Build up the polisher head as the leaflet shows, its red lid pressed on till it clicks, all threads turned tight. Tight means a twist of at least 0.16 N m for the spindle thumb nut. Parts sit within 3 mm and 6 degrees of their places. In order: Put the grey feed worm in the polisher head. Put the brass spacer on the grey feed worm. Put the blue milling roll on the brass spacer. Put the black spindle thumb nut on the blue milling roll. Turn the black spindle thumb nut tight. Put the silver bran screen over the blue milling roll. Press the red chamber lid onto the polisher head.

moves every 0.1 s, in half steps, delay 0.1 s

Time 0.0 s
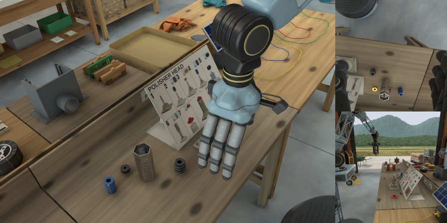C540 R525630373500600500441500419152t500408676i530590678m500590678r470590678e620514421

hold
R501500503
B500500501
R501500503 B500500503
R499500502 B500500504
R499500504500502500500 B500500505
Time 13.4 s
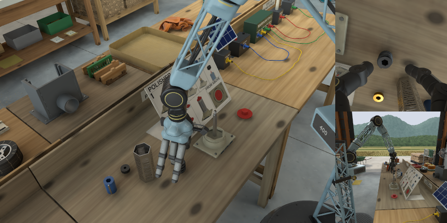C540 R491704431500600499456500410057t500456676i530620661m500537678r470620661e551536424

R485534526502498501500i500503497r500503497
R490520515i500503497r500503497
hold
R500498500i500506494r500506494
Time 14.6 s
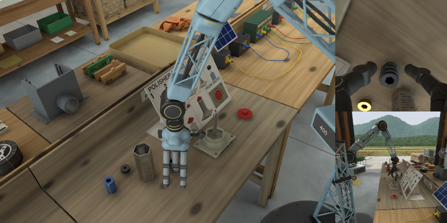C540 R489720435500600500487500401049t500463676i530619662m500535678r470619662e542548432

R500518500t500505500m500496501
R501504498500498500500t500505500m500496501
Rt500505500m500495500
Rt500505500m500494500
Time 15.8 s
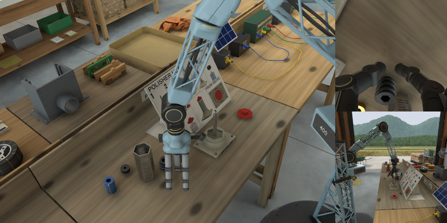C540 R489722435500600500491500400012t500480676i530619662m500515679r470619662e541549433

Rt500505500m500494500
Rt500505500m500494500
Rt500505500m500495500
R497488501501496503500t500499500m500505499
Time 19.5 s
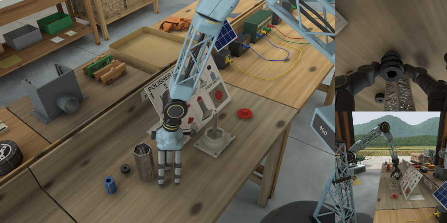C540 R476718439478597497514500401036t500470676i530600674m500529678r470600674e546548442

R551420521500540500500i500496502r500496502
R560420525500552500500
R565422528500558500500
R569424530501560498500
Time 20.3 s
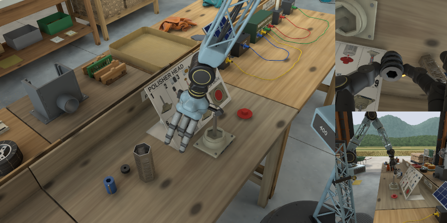C540 R504685451481597514438499421036t500470676i530596676m500529678r470596676e573520417

R569428530501558498500e564464442
R564436530501552498500e560470455
R551448524501542498500e548480467
R532468516502528497500e529488481
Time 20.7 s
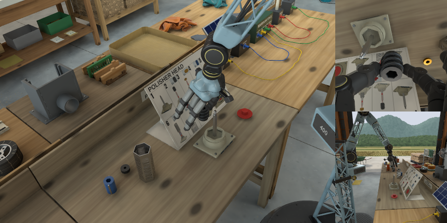C540 R517671457487597519413499450036t500470676i530596676m500529678r470596676e587513408

R513484509502514497500e509498489
hold
hold
hold
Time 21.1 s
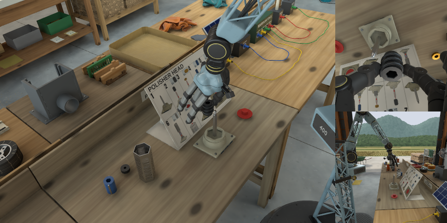C540 R519670458490597520411500455036t500470676i530596676m500529678r470596676e588512406

hold
hold
R500500500
hold
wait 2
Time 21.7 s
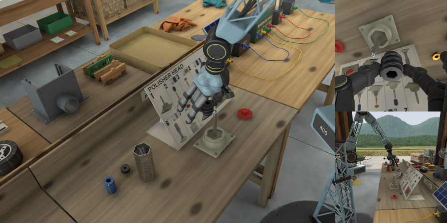C540 R519670458490597521411500455036t500470676i530596676m500529678r470596676e588512406

R512506515
R524512530
R527516536
R527516536
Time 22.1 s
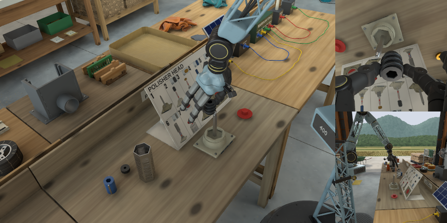C540 R523673463490597520411500455036t500470676i530596676m500529678r470596676e587513409

R528516535
R524516532
R516522520
R506530506
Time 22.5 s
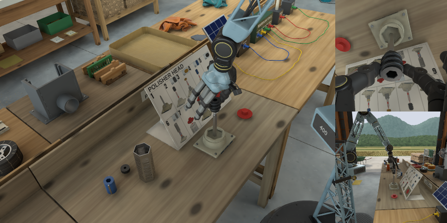C540 R528677470490597520411500455036t500470676i530596676m500529678r470596676e585514414

R500532500
R498530499
R500530500
R501534498
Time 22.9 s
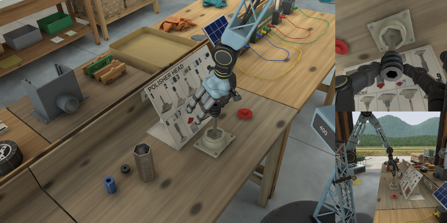C540 R528685470490597521411500455036t500471676i530596676m500530678r470596676e578517417

R501548498
R501564498
R501572498
R501574498
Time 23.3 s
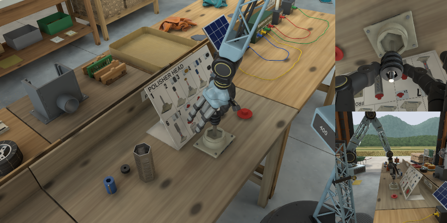C540 R527698470490597521411501455036t500470676i530596676m500529678r470596676e567525422

R501566498
R501560498t500518494i500499500m500472490r500499500
R501542498t500506498m500490497
R501522498t500499500i500501500m500500501r500501500
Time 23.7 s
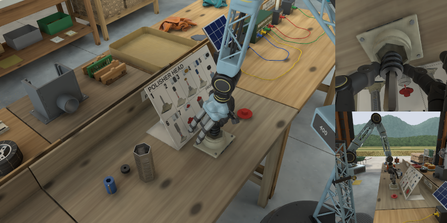C540 R527711470490597521411500455037t500470676i530595676m500530678r470595676e556533427

R501506498i500501500m500501500r500501500
R501500498
Rt500499500m500500499
Rt500497500m500502500
Rt500492500i500509495m500506500r500509495
Rt500490500i500517490m500508500r500517490
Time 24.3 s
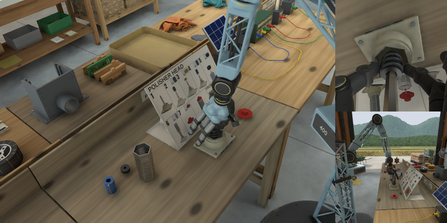C540 R528712470490597521411500455043t500466676i530596676m500533678r470596676e555534427

Rt500493500i500517490m500505500r500517490
Rt500497500i500516489r500516489
Rt500499500i500512491m500501500r500512491
Rt500492502i500508493m500508502r500508493
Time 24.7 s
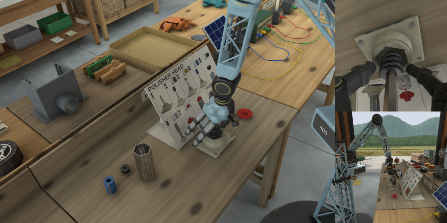C540 R528712470490597521411500455056t500459676i530617664m500539678r470617664e555534427

Rt500475505i500505496m500524504r500505496
Rt500460503i500503497m500538503r500503497
Rt500457498i500502498m500537499r500502498
Rt500472496m500528495
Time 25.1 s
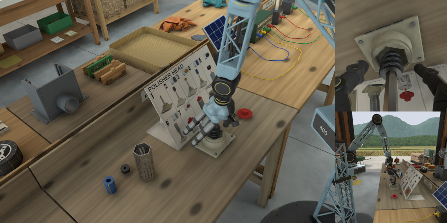C540 R528712470490597521411500455116t500430681i530623658m500570683r470623658e555534427

Ri500504496m500515496
Rt500492497i500505496r500503497
Rt500495498
R500496500t500499499i500503497m500498500r500505496
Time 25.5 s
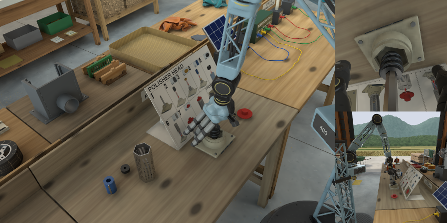C540 R528712470490597521411500455152t500409677i530623658m500590678r470620661e555534427

R500472500t500504499m500494500
R500446500497504501500t500508500m500492500
R500424500496514499500t500509500m500491500
R497416501497520498500t500510500m500490500
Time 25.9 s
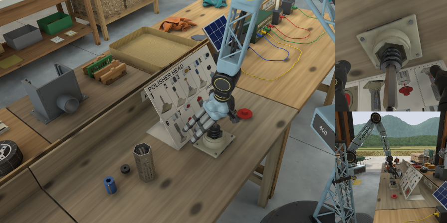C540 R528704470490598520409500458145t500415676i530625657m500583678r470623659e564527424

R487412494497524498500t500509499m500490499e551458440
R476414489495526497500t500507499m500490499e544466440
R460428484495528497500t500506500m500490500
R446448477495528497500t500506500m500490500
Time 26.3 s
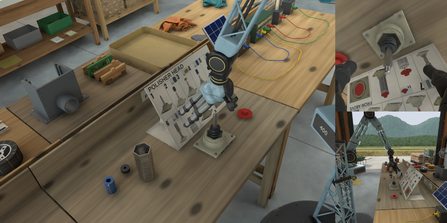C540 R524685468495598518403499475121t500425676i530625657m500569678r470623659e574519412

R432474468497526498500t500507500m500489500
R423496464496526499500t500508500m500489500
R417518465496526499500t500509499m500489500
R415530469496526499500t500509500m500489500
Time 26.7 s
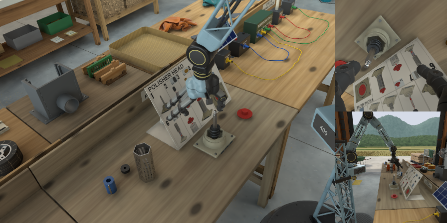C540 R509680461499599515400500495100t500432676i530625657m500556678r470623659e566523406

R416536474494526501500t500509500m500488495
R418538480493526503500t500509500m500488489
R417538489493526503500t500509500m500494493
R414538497494526501500t500509500m500496493
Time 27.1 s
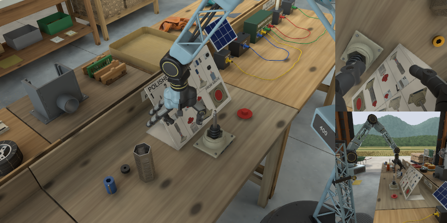C540 R491688456502599511401500516074t500442676i530625657m500540670r470623659e550535404

R414538504496526502500t500509497m500496493
R415538509495526504500t500510492m500497494
R419540512495526504500t500511488
R422546514495526504500t500506492
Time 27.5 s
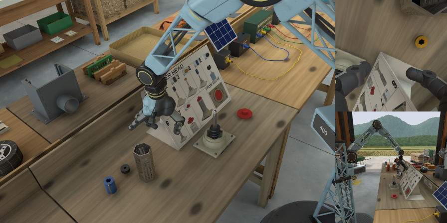C540 R472697456503600506406501535058t500455671i530625657m500536663r470623659e537549406

R428556515495526504500t500504493
R438562515497526505500t500502495
R452570512497524505500t500501500i500499501m500497499r500501499e456568512
R463572509496524507500t500502503i500495505m500492498r500499501
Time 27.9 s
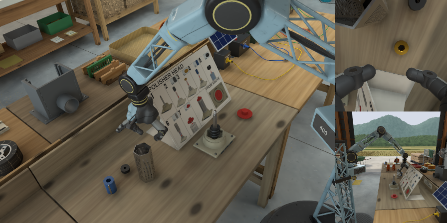C540 R457709459503600503415501553051t500462661i530625657m500536662r470623659e525565409

R478566507497520505500t500500499i500500501m500501500r500502498
R492554505499516504500t500500497i500501499m500503501
R500530500499510504500
Ri500502498r500503497
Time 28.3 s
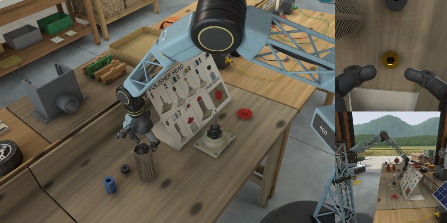C540 R453723460501600500424501565049t500462661i530623659m500535662r470622659e521574412

R501498503
hold
R501502498
R501510496
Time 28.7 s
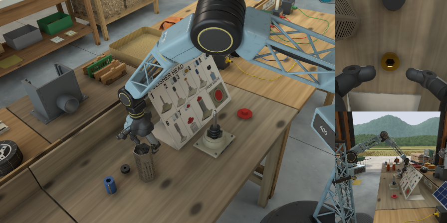C540 R453723460500600500424500565050t500462660i530623659m500536663r470622659e521573412

R497520493t500502498i500502498m500499498r500503498
R496532495t500505498m500495498
R499536497
R500524500m500496499
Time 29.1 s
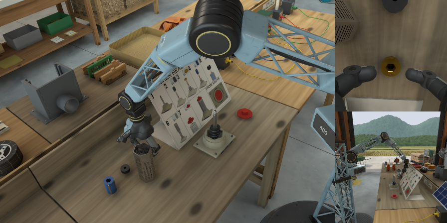C540 R453728459500600500424500565045t500465659i530622660m500533661r470624658e519578412

Rm500496499
Rm500494500
Rt500504500m500495500
Rt500506500m500495500
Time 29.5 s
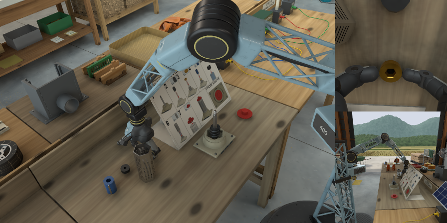C540 R452730459500600500424500565037t500467658i530622660m500528660r470625657e519578413

Rm500501500
Rt500501499m500497498r500499501
Rt500501499i500500499m500493497r500495504
R502496501500498500500i500498501r500493506
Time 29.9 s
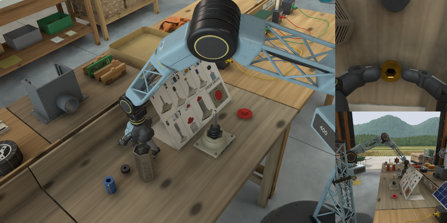C540 R452730459500600500424500565033t500470658i530621661m500526660r470623658e519578413

R503466499500496500500t500502499i500498501r500493506
R507432497500492500500t500503499i500501500m500495499r500494505
R519404496500482500500t500505498i500502498m500494498r500493505
R538398493500470500500i500500499m500493498r500494504
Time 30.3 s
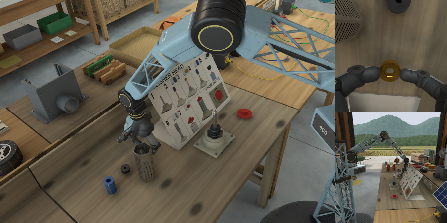C540 R455717458500600500419500559032t500469658i530616664m500524660r470615665e524568412

R559404490500466500500t500506497i500496503m500492497r500494504e559408490
R578416486499466497500i500492505m500491497r500493504
R592434483499464497500t500507497i500492505m500490496r500493504
R600446486499464497500i500492505m500489495r500493504
